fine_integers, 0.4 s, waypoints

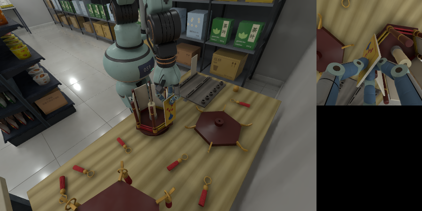R 421 -257 196, 4 -1 -100, -98 17 -4, 0, tips 0 -10 147, 5 5 146, -6 5 146. Base. Camera 649 -595 562, -47 55 -69, 81 58 -8
42117,-25748,19603,-20085,23782,-497,50,0,-970,14687,531,481,14648,-638,463,14634,0,0,0

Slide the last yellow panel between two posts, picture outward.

40219,-27638,18321,-18390,25218,-528,202,-100,528,13889,-1126,-610,13510,770,-532,13630,21,3,0
